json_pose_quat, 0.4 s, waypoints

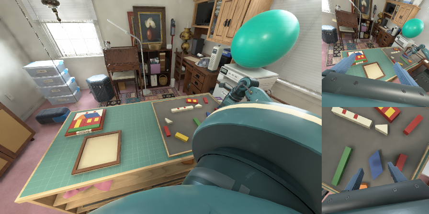R 216 -644 936, 34 5 -94, 14 -99 0, 69. L 466 191 1246, 42 -85 -33, -88 -46 8, 110. Base. Head -43 39. Camera 92 -59 1361, 57 -53 -63, -68 -73 0
{"right": {"position": [0.216, -0.644, 0.936], "rotation": [0.012, -0.982, -0.069, -0.173], "gripper": 0.069}, "left": {"position": [0.466, 0.191, 1.246], "rotation": [0.325, 0.710, -0.404, 0.477], "gripper": 0.110}, "base": [0.000, 0.000, 0.000], "head": [-0.752, 0.679]}

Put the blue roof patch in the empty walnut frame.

{"right": {"position": [0.217, -0.644, 0.930], "rotation": [0.011, -0.982, -0.069, -0.174], "gripper": 0.070}, "left": {"position": [0.466, 0.192, 1.246]}}
